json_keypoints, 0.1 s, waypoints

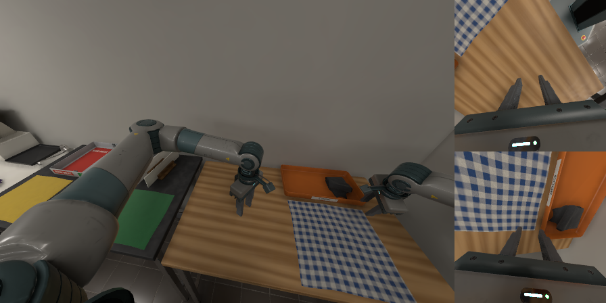R 692 -396 914, 33 -13 -93, 94 17 31, 46. L 497 87 940, 0 1 -100, -92 39 1, 46. Base. Camera 139 28 1475, 76 27 -59, 34 -94 0
{"right": {"points": [652.2, -379.6, 1026.6, 660.8, -401.0, 904.3, 722.6, -390.0, 924.5]}, "left": {"points": [497.5, 85.5, 1060.0, 466.6, 99.4, 940.3, 527.3, 73.7, 939.8]}, "base": [0.0, 0.0, 0.000]}

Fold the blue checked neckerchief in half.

{"right": {"points": [622.8, -409.8, 1029.9, 613.6, -423.9, 906.6, 677.6, -412.7, 918.2]}, "left": {"points": [509.3, 2.8, 1047.2, 477.0, 9.7, 927.2, 541.7, -3.4, 927.2]}, "base": [0.5, -0.2, 0.000]}
